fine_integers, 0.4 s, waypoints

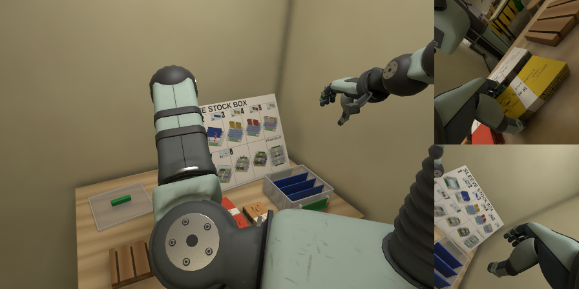R 511 10 350, 40 5 -91, 76 53 36, 57, tips 13 6 105, 18 74 105, 3 76 105, -10 74 102. L 408 322 16, 1 0 -100, 78 63 1, 62, tips 12 -3 104, 18 -75 105, 4 -79 105, -10 -79 102. Base. Camera -138 148 584, 85 19 -49, 24 -97 3
51102,1009,35025,13303,24421,3394,5675,1273,603,10455,1760,7440,10548,336,7636,10530,-1043,7399,10221,40787,32237,1626,13498,28295,46,6169,1240,-285,10415,1789,-7509,10503,387,-7919,10523,-1033,-7895,10210,0,0,0

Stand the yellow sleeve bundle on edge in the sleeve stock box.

49826,5873,31524,11983,22935,5909,5006,1279,965,10454,1759,7074,10551,338,7105,10529,-1044,7256,10221,40867,32270,1528,13497,28294,49,5663,1240,-421,10426,1783,-7483,10514,393,-7384,10524,-1081,-7358,10208,3,-3,-2
